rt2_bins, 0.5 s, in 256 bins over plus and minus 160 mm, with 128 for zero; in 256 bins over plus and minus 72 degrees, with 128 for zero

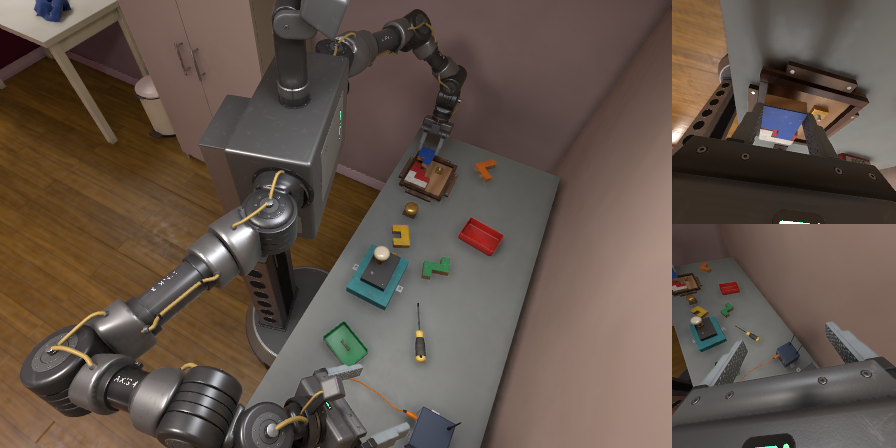R 325 -519 508, 71 48 -52, 68 -65 33, 110. L 411 519 68, -11 -39 -91, 97 -25 -1, 55. Base. Camera 277 -649 1173, -11 55 -83, 98 22 2

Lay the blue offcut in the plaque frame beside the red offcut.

0 128 128 128 128 128 128 0 127 127 125 127 128 126 155 128 128 128
